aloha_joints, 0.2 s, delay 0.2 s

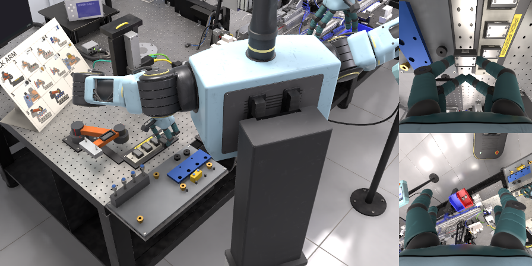R joints 36 120 -11 131 -53 95 120, 290 -348 496, 0 0 -100, 0 100 0, 112, tips 19 -66 131, 19 66 131, -19 66 131, -19 -66 131. L joints 66 38 -107 89 -109 51 87, 446 148 69, 5 -13 -99, 88 48 -2, 32, tips 18 24 130, 19 -24 131, -19 -6 126, -19 6 125. Torso joints 922. Base. Camera -758 396 1180, 71 -22 -67, -30 -95 0
[1.155, 0.672, -1.862, 1.554, -1.910, 0.892, 1.523, 0.28, 0.018, 0.024, 0.130, 0.019, -0.024, 0.131, -0.019, -0.006, 0.126, -0.019, 0.006, 0.125, 0.635, 2.089, -0.187, 2.279, -0.928, 1.655, 2.090, 1.00, 0.019, -0.066, 0.131, 0.019, 0.066, 0.131, -0.019, 0.066, 0.131, -0.019, -0.066, 0.131, 0.922, 0.000, 0.000, 0.000]

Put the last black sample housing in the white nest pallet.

[1.105, 0.421, -1.785, 1.090, -1.731, 0.885, 1.265, 0.15, 0.018, 0.004, 0.124, 0.019, 0.004, 0.120, -0.019, 0.001, 0.122, -0.019, -0.001, 0.122, 0.641, 2.091, -0.188, 2.280, -0.924, 1.658, 2.090, 1.00, 0.019, -0.066, 0.131, 0.019, 0.066, 0.131, -0.019, 0.066, 0.131, -0.019, -0.066, 0.131, 0.921, 0.000, 0.000, 0.000]
